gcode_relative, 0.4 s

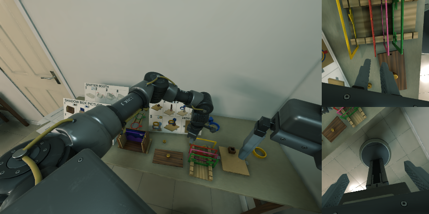R 309 -73 567, 0 0 -100, 0 -100 0, 110. L 572 138 164, -1 0 -100, -100 -3 1, 20. Base. Head 36 40. Camera 119 50 781, 62 44 -65, 58 -81 0

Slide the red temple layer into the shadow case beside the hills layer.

T1 G91 G1 X0.0 Y-0.3 Z0.0
T2 G91 G1 X12.7 Y-32.4 Z-1.5 A0.3 B0.1 C15.8 S20.2
